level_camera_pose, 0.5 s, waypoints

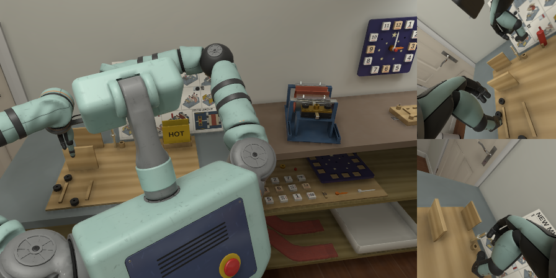R -337 514 919, 1 100 0, -56 0 83, 19, tips 13 17 90, 14 61 92, 5 36 62. L -408 513 761, 0 100 0, 56 0 -83, 39, tips 13 -14 104, 18 -65 105, 3 -65 105. Base. Camera 688, -2 54 84, 100 3 0
R416628480501600500444500583019t500500500i500500500m500500500 L398628440500600500556500417039t500500500i500500500m500500500 B500500500

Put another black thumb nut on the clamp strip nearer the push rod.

R416628480500600500444500583019t501500500i499500500m500500499 Li500500499 B512544525
